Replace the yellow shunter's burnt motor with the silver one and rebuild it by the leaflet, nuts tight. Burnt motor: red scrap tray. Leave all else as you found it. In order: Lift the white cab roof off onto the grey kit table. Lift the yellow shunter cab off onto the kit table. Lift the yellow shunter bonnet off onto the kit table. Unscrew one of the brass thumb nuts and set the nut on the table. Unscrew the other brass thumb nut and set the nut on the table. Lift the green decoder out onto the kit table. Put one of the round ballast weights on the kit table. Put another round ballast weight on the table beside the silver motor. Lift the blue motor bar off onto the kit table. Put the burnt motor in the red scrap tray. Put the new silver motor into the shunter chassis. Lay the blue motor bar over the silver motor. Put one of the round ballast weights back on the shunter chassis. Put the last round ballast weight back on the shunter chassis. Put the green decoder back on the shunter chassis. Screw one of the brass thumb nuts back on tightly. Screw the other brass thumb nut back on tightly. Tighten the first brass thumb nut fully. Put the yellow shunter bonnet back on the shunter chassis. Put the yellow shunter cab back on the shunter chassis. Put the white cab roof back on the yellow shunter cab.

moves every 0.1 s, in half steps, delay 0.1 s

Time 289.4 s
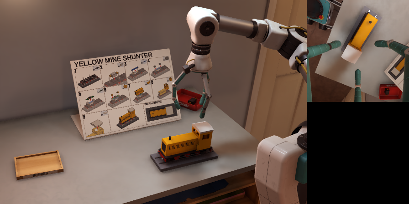C529 R544668546500600500458500591089t500449700i544526700m456525699e627615571

hold
hold
hold
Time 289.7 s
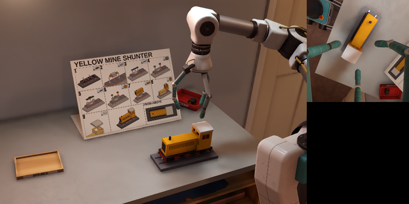C529 R544668546500600500458500591089t500449700i544526700m456525699e627615571

done
